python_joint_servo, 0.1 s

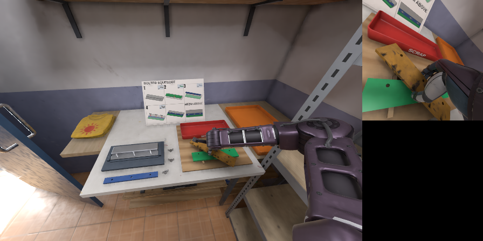R joints 95 49 -119 113 45 -76 112, 506 -223 52, 0 0 -100, 83 -56 0, 45, tips 14 13 105, 17 72 108, 3 69 106, -11 68 102, -24 74 92. Torso joints 673. Base. Camera 137 -15 557, 78 -11 -62, -14 -99 0
arm.servo_j([1.666, 0.856, -2.079, 1.975, 0.793, -1.323, 1.951])
arm.gripper.move(0.045)
arm.move_thumb(0.014, 0.013, 0.105)
arm.move_index(0.017, 0.072, 0.108)
arm.move_middle(0.003, 0.069, 0.106)
arm.move_ring(-0.011, 0.068, 0.102)
arm.move_little(-0.024, 0.074, 0.092)
torso.move(0.673)
base.move(0.000, 0.000, 0.000)

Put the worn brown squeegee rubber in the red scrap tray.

arm.servo_j([1.789, 0.857, -2.128, 2.009, 0.878, -1.326, 1.936])
arm.gripper.move(0.030)
arm.move_thumb(0.012, 0.033, 0.101)
arm.move_index(0.017, 0.071, 0.108)
arm.move_middle(0.004, 0.051, 0.102)
arm.move_ring(-0.011, 0.066, 0.102)
torso.move(0.671)
